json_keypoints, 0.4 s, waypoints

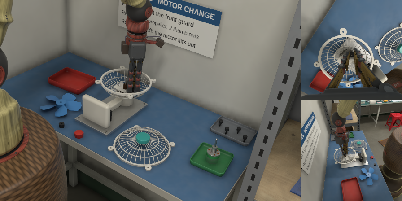R 586 92 895, -1 0 -100, -56 -83 0, 14. Base. Camera -216 -705 1565, 63 56 -54, 70 -71 9
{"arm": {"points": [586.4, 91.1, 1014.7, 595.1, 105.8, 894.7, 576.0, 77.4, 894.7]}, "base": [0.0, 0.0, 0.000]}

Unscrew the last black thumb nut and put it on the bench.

{"arm": {"points": [586.6, 90.5, 1015.1, 597.7, 110.3, 895.0, 573.3, 70.8, 895.2]}}
